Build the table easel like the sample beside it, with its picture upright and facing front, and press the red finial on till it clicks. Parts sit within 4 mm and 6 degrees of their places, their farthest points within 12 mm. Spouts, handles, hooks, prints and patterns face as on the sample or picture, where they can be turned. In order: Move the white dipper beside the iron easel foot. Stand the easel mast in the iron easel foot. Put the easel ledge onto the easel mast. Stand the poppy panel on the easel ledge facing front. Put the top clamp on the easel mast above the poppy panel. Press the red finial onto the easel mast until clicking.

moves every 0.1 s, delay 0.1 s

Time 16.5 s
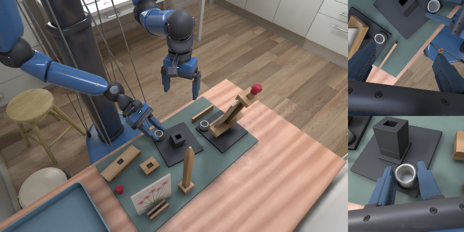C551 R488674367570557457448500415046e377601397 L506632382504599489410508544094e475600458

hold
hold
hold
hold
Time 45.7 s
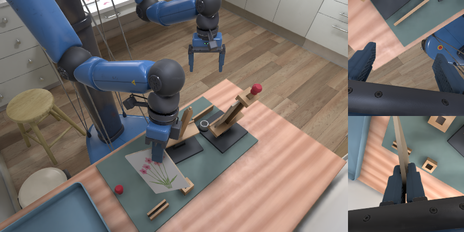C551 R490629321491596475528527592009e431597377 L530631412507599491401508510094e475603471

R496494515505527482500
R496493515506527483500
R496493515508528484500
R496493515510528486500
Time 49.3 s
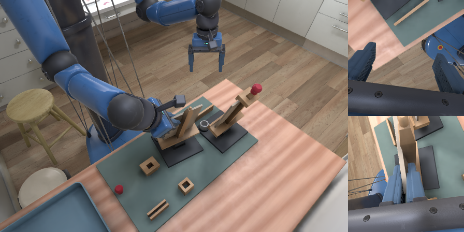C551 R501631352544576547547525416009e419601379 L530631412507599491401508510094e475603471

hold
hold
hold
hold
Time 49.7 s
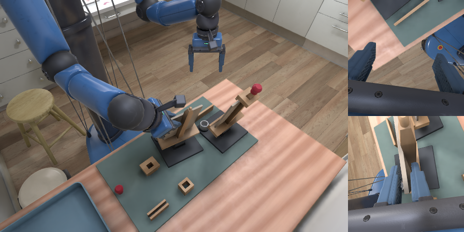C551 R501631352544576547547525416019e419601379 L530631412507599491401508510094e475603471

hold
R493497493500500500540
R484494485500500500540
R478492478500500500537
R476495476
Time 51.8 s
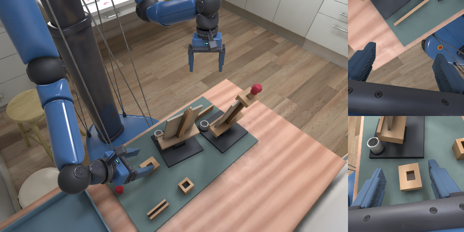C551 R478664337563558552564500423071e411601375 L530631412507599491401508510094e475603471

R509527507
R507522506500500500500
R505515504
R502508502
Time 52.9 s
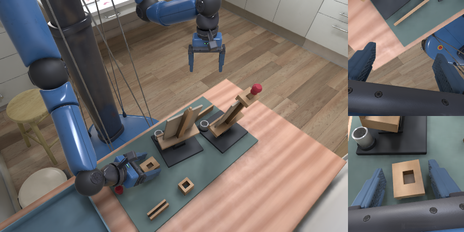C551 R481675339563558552564500423071e414600371 L530631412507599491401508510094e475603471

hold
R500500500500500500460
R500500500500500500460
R500500500500500500490
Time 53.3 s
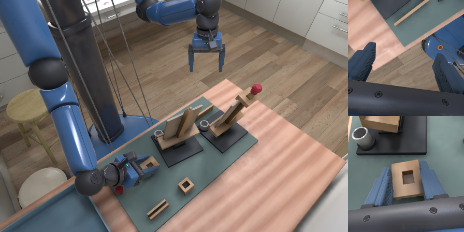C551 R481675339563558552564500423044e414600371 L530631412507599491401508510094e475603471

R500500500500500500490
R500500500500500500490
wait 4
R500489500
R500477500
R501464501
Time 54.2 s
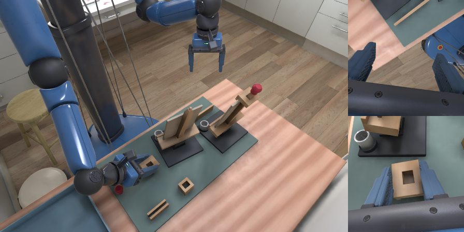C551 R481671339563558551563499423044e413600372 L530631412507599491401508510094e475603471

R502453501502501501500
R504444502503502502500
R506440502504502502500
R507439502505503502500
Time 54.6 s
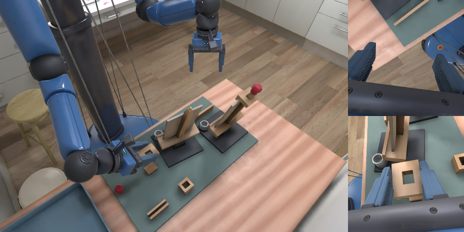C551 R483650340563559551562503421044e410602379 L530631412507599491401508510094e475603471

R507438502506504502500
R509438502506503502500
R511438502505503503500
R517440503505504503500
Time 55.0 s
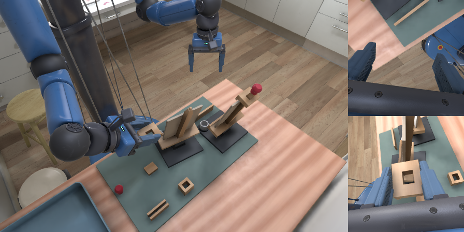C551 R486624341563558552557511419044e410602380 L530631412507599491401508510094e475603471

R524445505506504503500
R533457508506504503500
R542471509506504502500
R547486510505503501500
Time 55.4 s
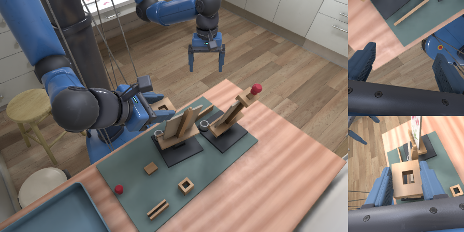C551 R498602344563557553551520416044e417600373 L530631412507599491401508510094e475603471

R546497510504503501500
R532507509
R516512506501502500500
R505509503
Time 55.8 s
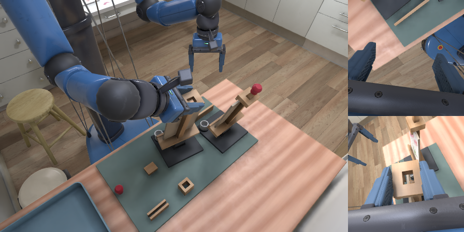C551 R514602348564556553548525416044e425597371 L530631412507599491401508510094e475603471

hold
hold
hold
hold
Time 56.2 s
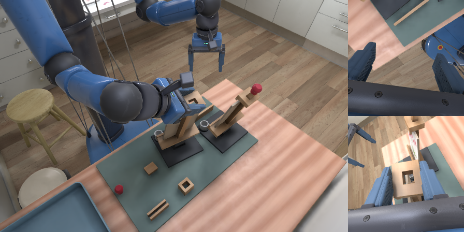C551 R515604348564555553547526416044e425598372 L530631412507599491401508510094e475603471

hold
R500500500
R500500500
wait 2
R499505502
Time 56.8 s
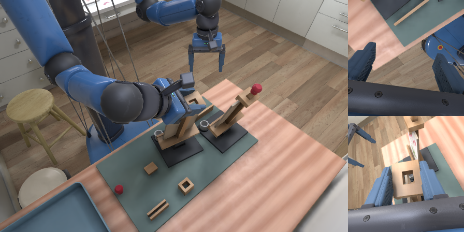C551 R515604348564555553547526416044e425598371 L530631412507599491401508510094e475603471

R497511503
R497515504501500500500
R497516504
R497517504
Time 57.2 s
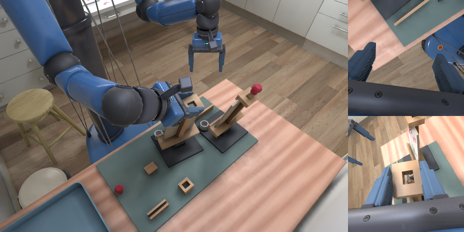C551 R514608349564555553547526416044e423599373 L530631412507599491401508510094e475603471

R497517504
R498516504
R498515504
R498512503
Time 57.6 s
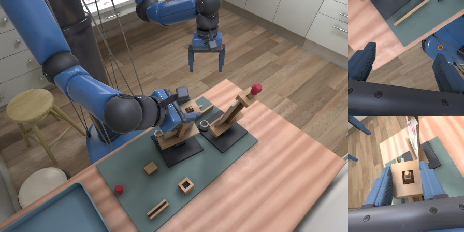C551 R513615351564555553547526416044e421600376 L530631412507599491401508510094e475603471

R498509502
R499504502
R500501501
hold
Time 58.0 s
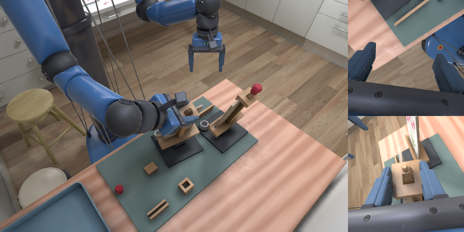C551 R512619352564555553547526416044e419600377 L530631412507599491401508510094e475603471

hold
R500500500500500500515
hold
hold
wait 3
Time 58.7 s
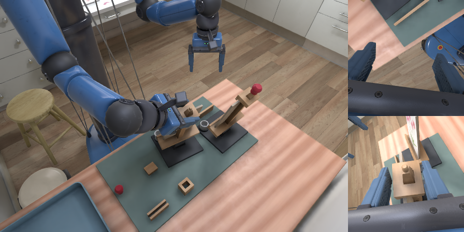C551 R513620352564555553547526416059e420600377 L530631412507599491401508510094e475603471

hold
hold
R492494495
R484488488
R475489482499502500500
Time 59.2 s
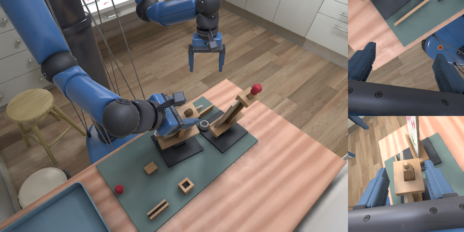C551 R510618350564555553547526416059e419600377 L530631412507599491401508510094e475603471

R468496479498504500500
R459509477496508500500
R454521476494511500500
R452530476493513501500
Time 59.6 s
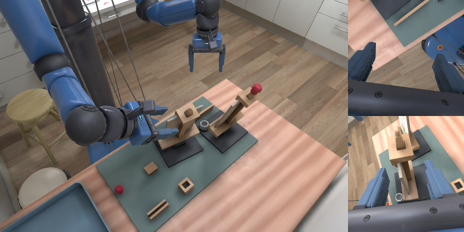C551 R492620339570558542537521410059e410602381 L530631412507599491401508510094e475603471

R453535476493514501500
R455539477493514502500
R458542477493514502500
R459545477493514503500
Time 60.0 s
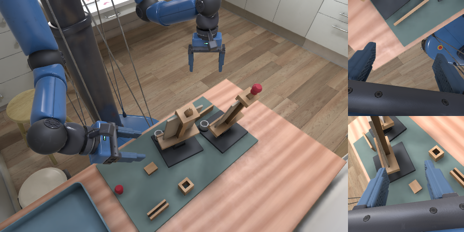C551 R473637328576562521517512402059e403604392 L530631412507599491401508510094e475603471

R460546478493514503500
R461546480493513503500
R464544482494513504500
R472534486495510503500
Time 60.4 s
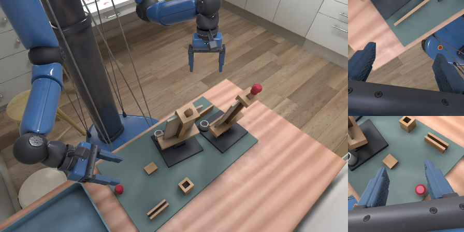C551 R458654320576565502500504400059e401604397 L530631412507599491401508510094e475603471

R482523490497507502500
R491512495
hold
hold
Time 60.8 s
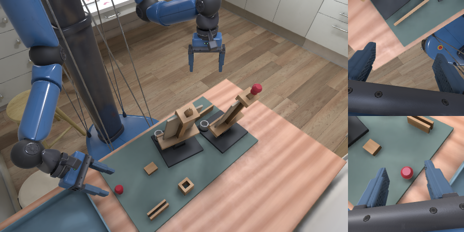C551 R451662316574567494491500400059e401604398 L530631412507599491401508510094e475603471

R500500500
R501502500500500501485
R504510500
R508519499500501500500
R510526499
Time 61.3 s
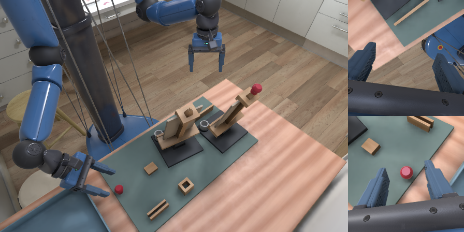C551 R452664317574567494491500400059e401604397 L530631412507599491401508510094e475603471

R511528498
R509524499
R505517499
R502508500
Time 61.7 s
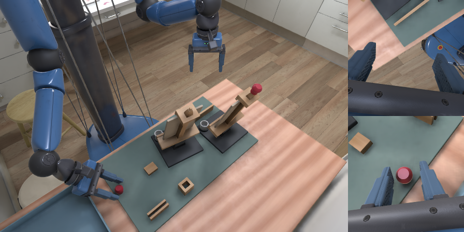C551 R457676316574567493491500400044e402604392 L530631412507599491401508510094e475603471

hold
hold
R500500500
R500500500500500500460
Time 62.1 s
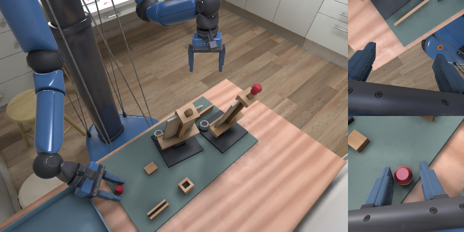C551 R457678316574567493490500400044e402604391 L530631412507599491401508510094e475603471

R500500500500500500460
R500500500500500500460
hold
R500499500500500500460
hold
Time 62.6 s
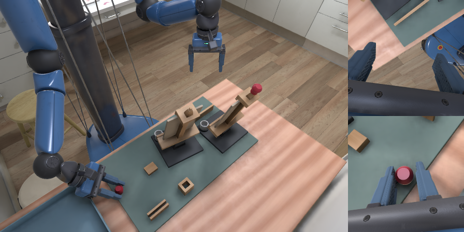C551 R457678316574567493490500400027e402604391 L530631412507599491401508510094e475603471

hold
hold
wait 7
R500489500
R500477500
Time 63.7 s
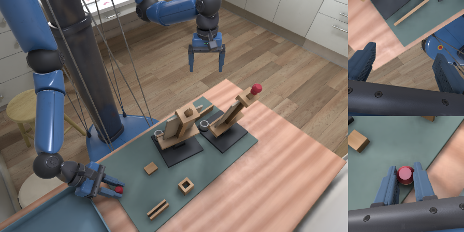C551 R457676316574567493490500400026e402604392 L530631412507599491401508510094e475603471

R505466503
R511458506501499501500
R521454511503498501500
R530453514504497501500
